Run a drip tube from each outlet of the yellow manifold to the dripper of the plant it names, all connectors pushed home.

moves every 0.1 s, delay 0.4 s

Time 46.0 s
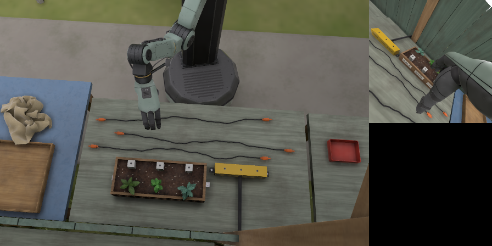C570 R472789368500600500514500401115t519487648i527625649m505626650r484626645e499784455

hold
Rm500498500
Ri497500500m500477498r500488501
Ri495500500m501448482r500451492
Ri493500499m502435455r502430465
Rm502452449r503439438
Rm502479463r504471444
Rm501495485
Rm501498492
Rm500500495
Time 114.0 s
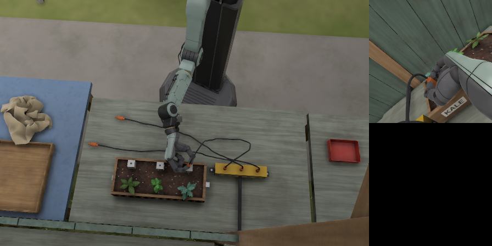C570 R508826317575529440437505423003t522540629i525569630m508555575r486552567e511824457

R501506499r500500501
R500504500
R500504500t502507498
R500505500
R500505500
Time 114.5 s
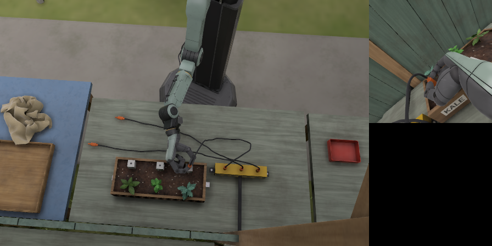C570 R509829317575527440437505423003t522540629i525569630m508555575r486552567e511824457

R500505500501500500500t501509496i501491495
Rt501511496i502490494
Rt501512495i502488493
Rt501513494i502487492
Rt501515493i502485491
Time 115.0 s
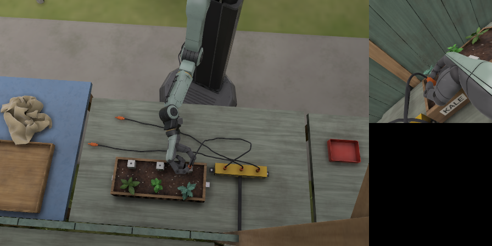C570 R509830317575527440437505423003t524540629i525569630m508555575r486552568e511824457

hold
R501503501
R500496500i498485491
R500490499t502514494i496487492
R500491500t503509497i496490494r500500499
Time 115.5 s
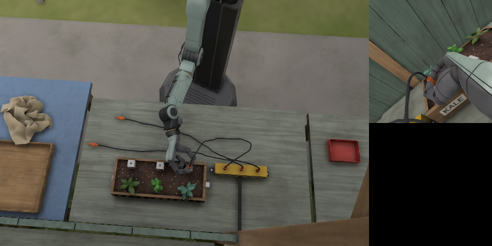C570 R509830317575528440437505423002t524540628i528568630m508555575r486552568e511824457

Rt503506498i499492495
R500499500
Ri501493496
hold
hold
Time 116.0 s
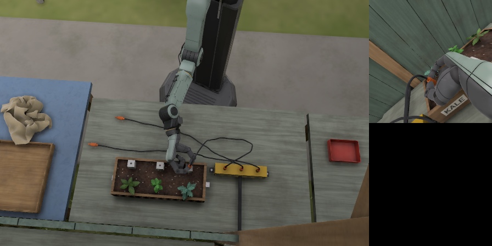C570 R509828317575528440437505423002t522540629i525569631m508555575r486552567e511824457

hold
hold
hold
hold
hold
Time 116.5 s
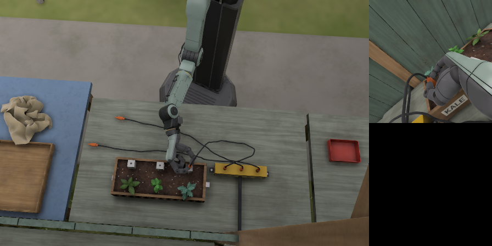C570 R509828317575528440437505423003t523540629i524569630m508555575r486552567e511824457

R500501502498500501500
R499503503497500502500
R499504502
R500503501
R500503500
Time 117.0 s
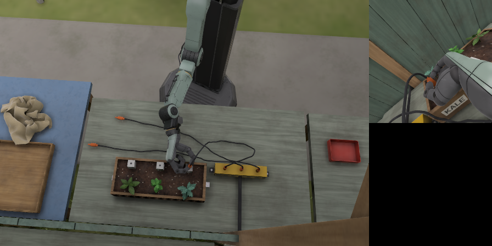C570 R509828317575528440437505423003t523540629i524569630m508555575r486552567e512824457

R500504500
R500504500
R500504500
R501503500
Rt501509496i502491495r500500501
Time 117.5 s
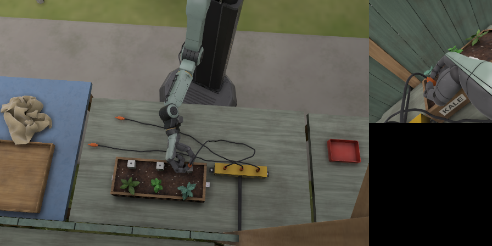C570 R509830317575527439437502423003t523540629i524569630m508555575r486552567e512824458

R500501501t501511495i502490494
Rt501512495i502488493
Rt502514494i503487492
Rt502515493i503485491
Rt503519491i504482489m500499501r500499500
